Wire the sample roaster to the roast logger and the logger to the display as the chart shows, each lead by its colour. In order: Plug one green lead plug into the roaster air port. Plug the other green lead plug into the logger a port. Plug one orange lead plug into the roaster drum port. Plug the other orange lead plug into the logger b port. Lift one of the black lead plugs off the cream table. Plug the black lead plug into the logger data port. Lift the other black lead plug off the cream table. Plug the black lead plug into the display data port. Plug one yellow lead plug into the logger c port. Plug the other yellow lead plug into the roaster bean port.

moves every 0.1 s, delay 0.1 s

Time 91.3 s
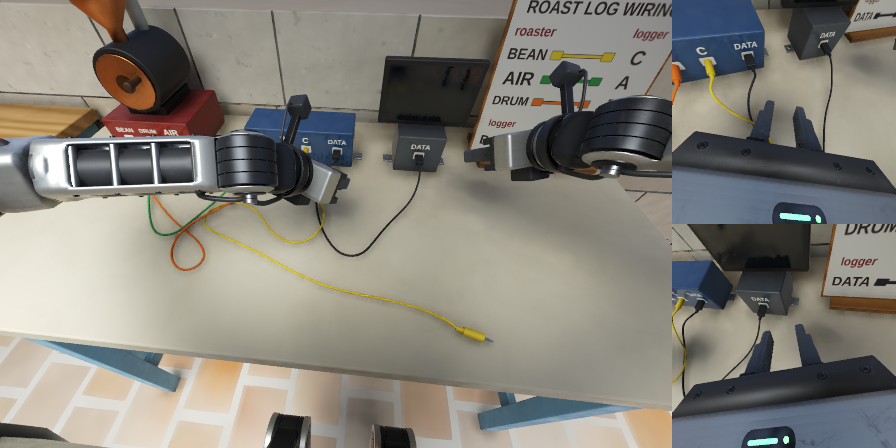C550 R562575352481564574597500525032e620518261 L502584343548563561578500438028e404545298 E505550

L524501468500519500500
L523502468500519500500e505494504
L523501469500519500500
L523501469500519500500
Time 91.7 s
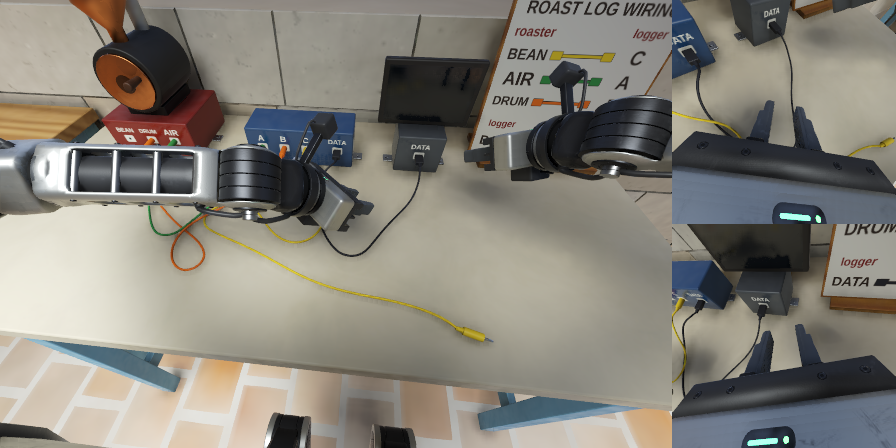C550 R563576352481564574597500525032e620518261 L513585328564563543555501417028e406544300 E505550

L523502469499519500500
L523501469499519500500
L523501469500519500500
L523501468500519500500e518488511
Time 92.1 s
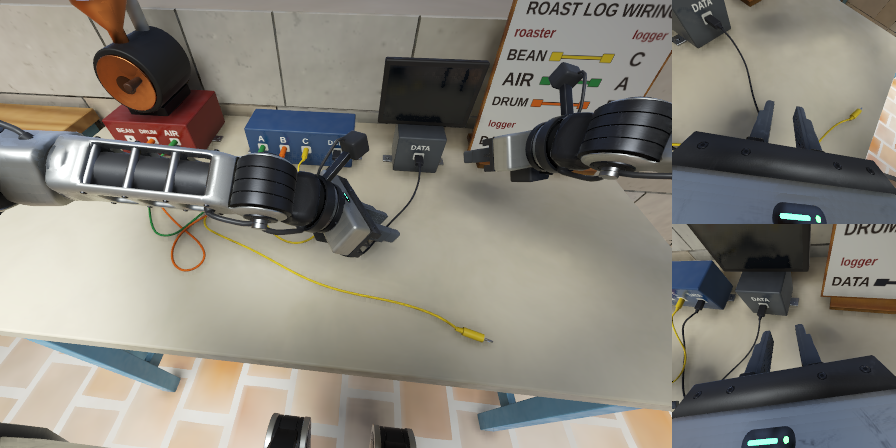C550 R563576352481564574597500525032e620518261 L522585316573564525533500406028e410542302 E505550

L523501469500519500500
L523501469500518500500
L523502469500518500500
L522504470500519500500
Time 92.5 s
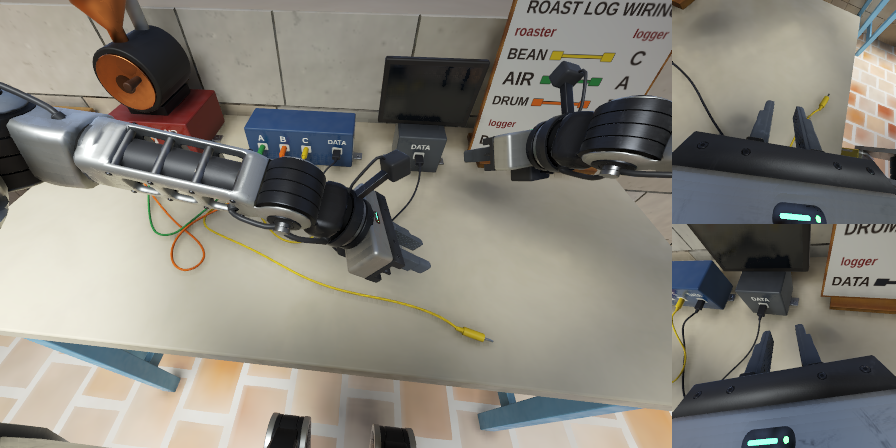C550 R562575352481564574597500525032e620518261 L532586302577564505506500400028e419538307 E505550

L521507471500519500500
L520512473500519500500
L518516476500518500503
L513516483500515500500
